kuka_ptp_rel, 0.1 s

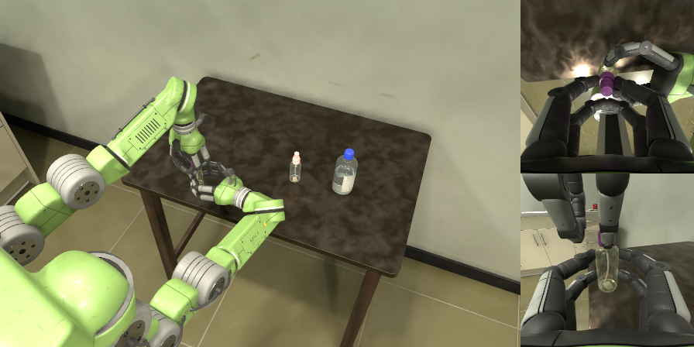R joints 9 18 46 17 -126 105 137, 640 -33 99, 20 98 -5, 98 -20 0, 27, tips 18 -21 146, 18 22 146, -18 21 146, -18 -21 146. L joints -22 46 47 18 124 143 -131, 624 -25 146, 0 0 -100, -13 -99 0, 15, tips 18 15 145, 18 -16 146, -18 -5 142, -18 5 142. Torso joints 577. Camera -89 -538 1074, 61 26 -74, 39 -92 0

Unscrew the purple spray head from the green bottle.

R: PTP_REL {A1 -0.03, A2 0.49, A3 -0.40, A4 -0.18, A5 -0.06, A6 0.15, A7 -0.12}
R: GRIP(12.1)
L: PTP_REL {A1 -0.23, A2 0.90, A3 -1.38, A4 0.40, A5 -0.81, A6 0.65, A7 4.06}
L: GRIP(0.3)
